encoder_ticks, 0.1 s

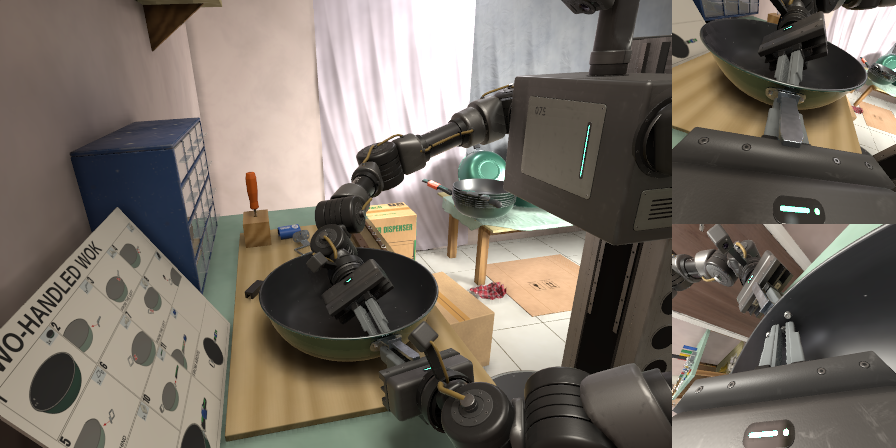R joints 74 -1 -93 59 -22 33 -84, 553 216 75, -19 93 -33, 83 -3 -56, 8. L joints 76 60 -109 92 4 43 -115, 546 249 67, 19 -95 -24, -98 -20 0, 7. Torso joints 596. Base. Camera 695 733 475, -14 -92 -36, -98 17 -5
2887,2037,992,2721,1792,2427,1093,8,2909,2736,803,3097,2094,2533,735,7,596,0,0,2048

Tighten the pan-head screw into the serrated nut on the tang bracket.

2859,2027,1077,2693,1687,2414,1332,0,2910,2735,802,3097,2092,2533,735,0,596,0,0,2048
